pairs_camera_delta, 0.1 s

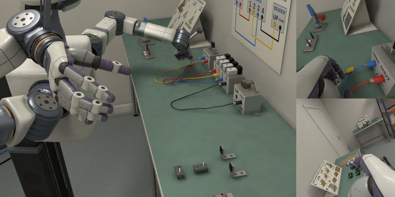R -50 -23 508, 94 33 -2, -17 44 -88, 96, tips 15 -12 123, 21 106 124, 4 106 125, -13 107 122, -28 104 102. L 219 -191 1646, 48 67 57, 33 46 -82, 12, tips 17 -28 106, 17 -67 108, 6 -43 74, -10 -40 66, -22 -40 59. Base. Camera 734, -7 -86 -50

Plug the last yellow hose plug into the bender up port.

R: position x=+0 y=+0 z=+0 rotation rx=+0.0 ry=+0.0 rz=+0.1 | L: position x=-12 y=-11 z=+40 rotation rx=+0.0 ry=-0.6 rz=-1.5 grip=-1 thumb thumb_x=+0 thumb_y=+0 thumb_z=-1 index index_x=+0 index_y=+0 index_z=+0 middle middle_x=+0 middle_y=+0 middle_z=-1 ring ring_x=+0 ring_y=+0 ring_z=-1 little little_x=+0 little_y=+0 little_z=+0 | base forward=+0 left=+0 turn_left=+0.0
